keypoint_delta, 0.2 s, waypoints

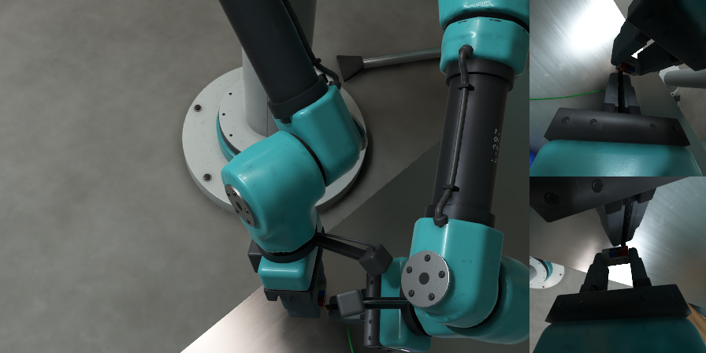R 53 715 261, 24 93 -27, -23 -22 -95, 34. L 101 717 241, -65 74 18, 10 -15 98, 5. Camera 769, 0 86 51, 100 0 0

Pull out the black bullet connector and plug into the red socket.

R504500500495491468510506532 L489503502499501495499499505
